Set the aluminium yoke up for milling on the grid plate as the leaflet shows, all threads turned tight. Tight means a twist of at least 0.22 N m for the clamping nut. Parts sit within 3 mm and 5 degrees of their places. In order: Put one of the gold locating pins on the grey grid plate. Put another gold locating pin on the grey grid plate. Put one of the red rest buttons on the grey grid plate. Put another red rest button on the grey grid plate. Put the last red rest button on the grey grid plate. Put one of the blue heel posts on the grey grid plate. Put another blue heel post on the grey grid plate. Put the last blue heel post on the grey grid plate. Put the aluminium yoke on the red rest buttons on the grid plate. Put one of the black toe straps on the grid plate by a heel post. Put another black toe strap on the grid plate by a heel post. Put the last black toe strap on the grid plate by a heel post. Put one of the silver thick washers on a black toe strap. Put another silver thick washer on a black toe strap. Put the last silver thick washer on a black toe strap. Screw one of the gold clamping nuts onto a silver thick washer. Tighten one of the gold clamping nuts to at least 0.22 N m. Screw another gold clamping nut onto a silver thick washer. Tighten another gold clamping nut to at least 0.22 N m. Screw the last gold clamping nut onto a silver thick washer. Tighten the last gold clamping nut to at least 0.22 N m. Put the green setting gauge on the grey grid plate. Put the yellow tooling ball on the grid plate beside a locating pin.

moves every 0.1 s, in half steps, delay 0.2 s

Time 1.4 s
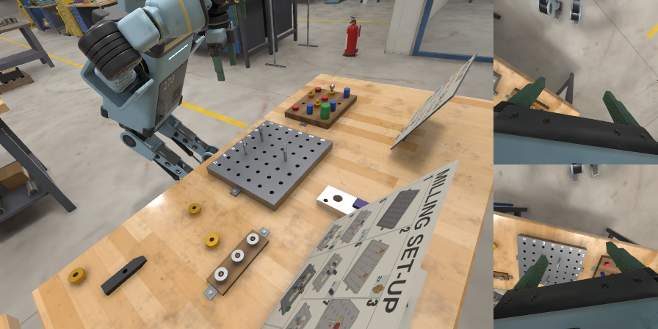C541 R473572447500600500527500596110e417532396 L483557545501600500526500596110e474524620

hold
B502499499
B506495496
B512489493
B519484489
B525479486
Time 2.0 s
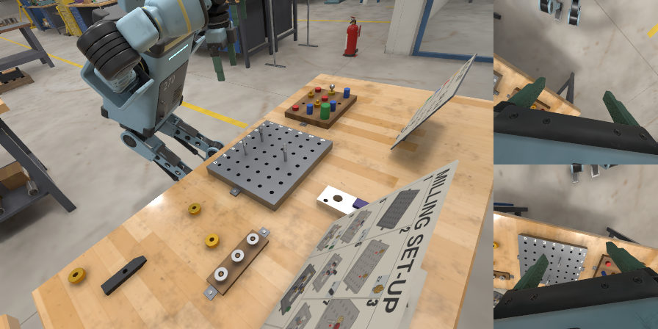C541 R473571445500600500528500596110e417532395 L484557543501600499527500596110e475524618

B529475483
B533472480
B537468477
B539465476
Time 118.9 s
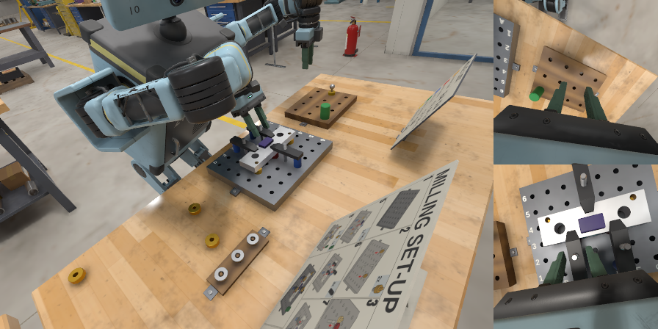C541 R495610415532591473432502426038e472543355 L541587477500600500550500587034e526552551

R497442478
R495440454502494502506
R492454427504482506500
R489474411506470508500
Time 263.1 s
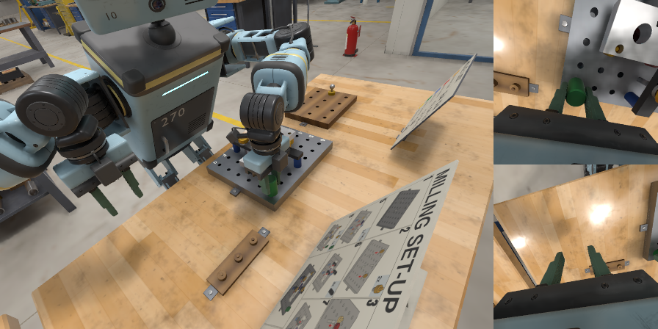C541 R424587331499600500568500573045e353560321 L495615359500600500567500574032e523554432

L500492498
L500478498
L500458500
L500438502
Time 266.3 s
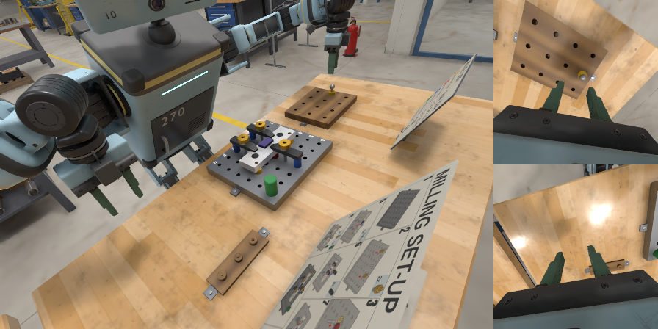C541 R424587331499600500568500573045e353559321 L564596478499600499546501589043e531561546

L500526502
L500510500
hold
hold
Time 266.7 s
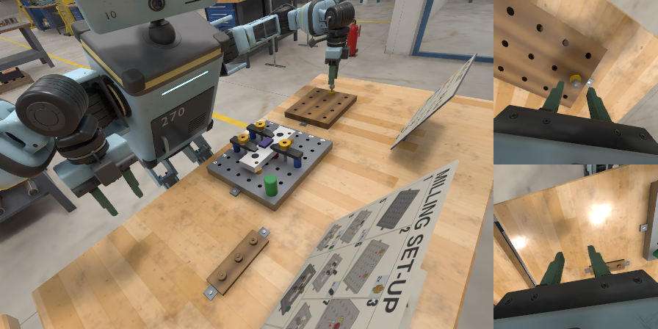C541 R424587331499600500568500573045e353559321 L566607481500600500546500589043e529563548

hold
L500508500
L500520498
L500528500
L502534500
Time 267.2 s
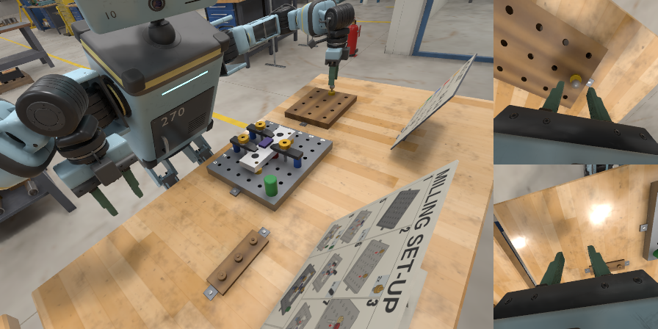C541 R424587331499600500568500573045e353559321 L566608481500600500546500589043e529563548

L502536500
L500536500
L498528500
L500518500
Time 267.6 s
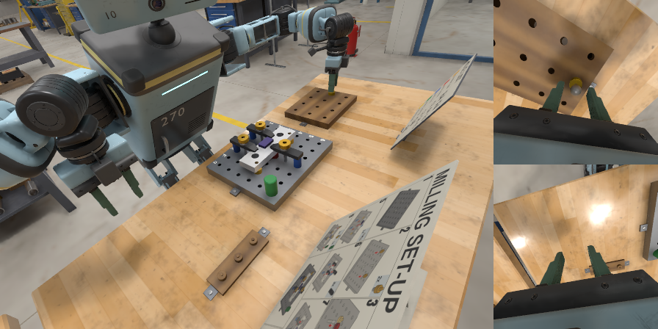C541 R424587331499600500568500573045e353559321 L566615480500600500546500589043e529564548

L500510500
hold
hold
L500498500500500500470
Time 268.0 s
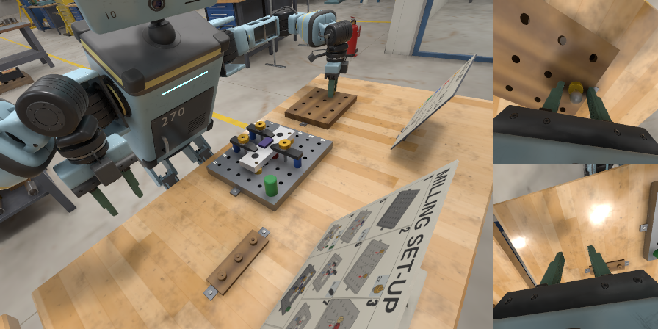C541 R424587331499600500568500573045e353559321 L566619480500600500546500589043e528564549

hold
L500500500
hold
L500498500
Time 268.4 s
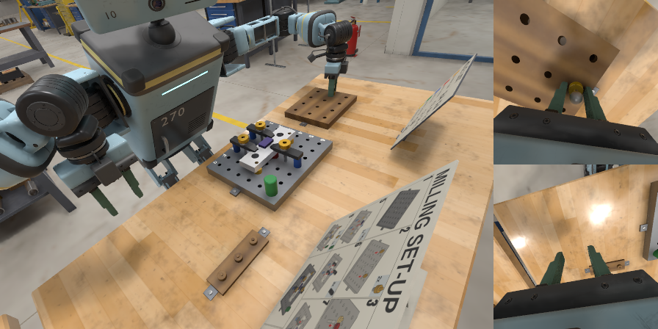C541 R424587331499600500568500573045e353559321 L566619480500600500546500589025e528564549

L500488500
L500472500
L498452496
L493438486
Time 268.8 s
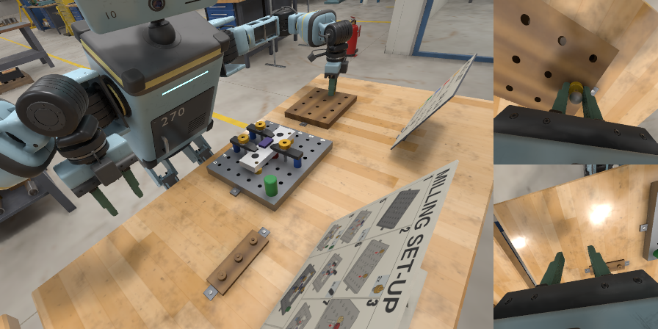C541 R424587331499600500568500573045e353559321 L566618480500600500546500589024e528564549

L482436465
L471444444502502500500
L462464426502506500500
L457482415500508500500
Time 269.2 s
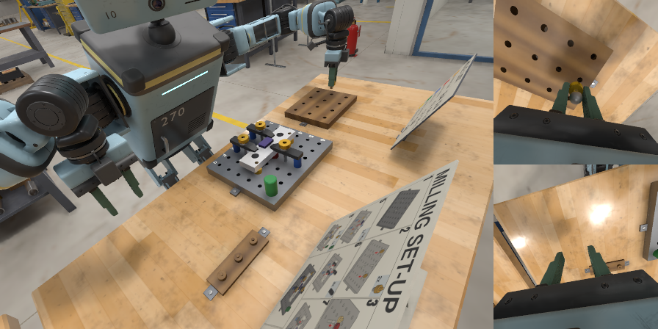C541 R424587331499600500568500573045e353559321 L564606477500600500546500589024e530562546

L455492413500510500500
L455498413498512500500
L453500411498512500500
Re500500498 L453498411500512500500e528458425
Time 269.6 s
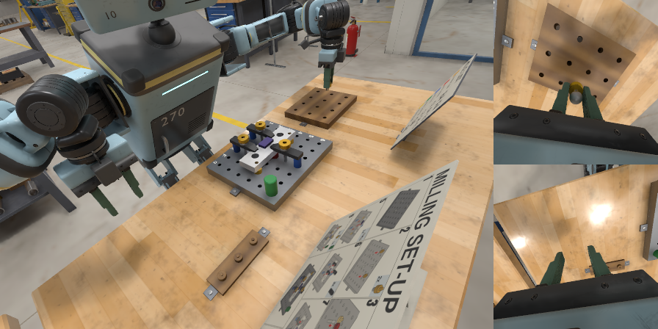C541 R424587331499600500568500573045e353559321 L555601459500600501551499586024e539559534

L455500411500512500500e525456417
L455498411498510500500e521472415
L453502413500510502500e517482409
Re496496500 L455500411500512500500
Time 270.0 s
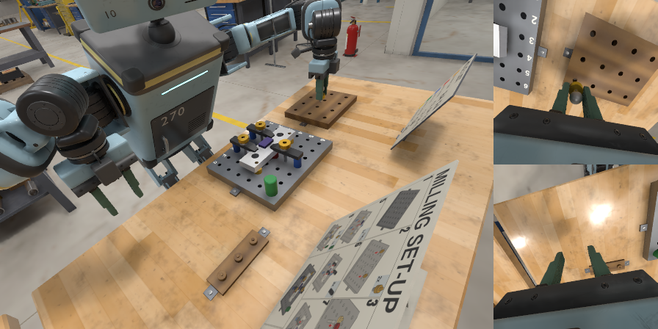C541 R424587331499600500568501573045e353559321 L544601439501600500559499581024e546553517

L457510413498510500500
L458522420498508500500
L467542440
L478548459500502500500
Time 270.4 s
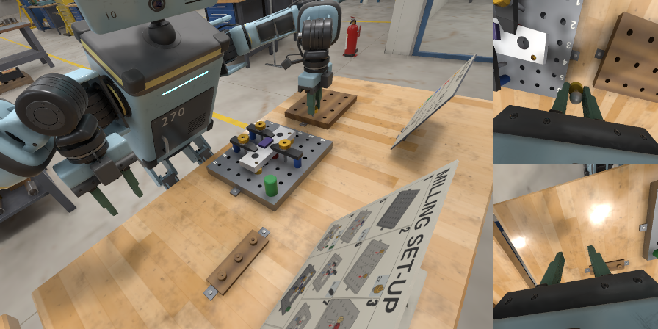C541 R424586331500600500568500573045e353559321 L534602420500600500565500576024e549549496

L489542479
L496528494
L500512500
hold
